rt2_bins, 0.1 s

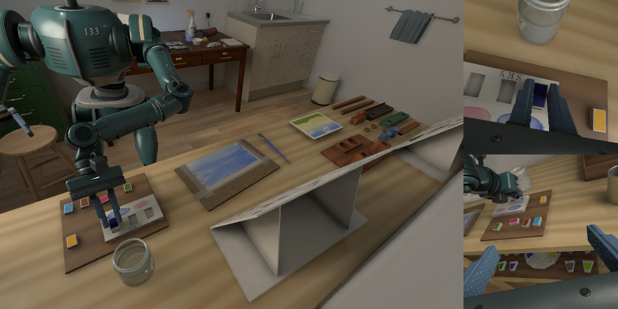R 441 -141 142, 73 57 -38, 56 -82 -14, 110. L 662 127 51, 65 22 -73, 32 -95 1, 18. Base. Camera 1005 303 531, -72 23 -65, 24 97 7

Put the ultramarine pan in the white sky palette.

0 128 128 128 128 128 128 0 128 128 126 128 128 128 225 128 128 128
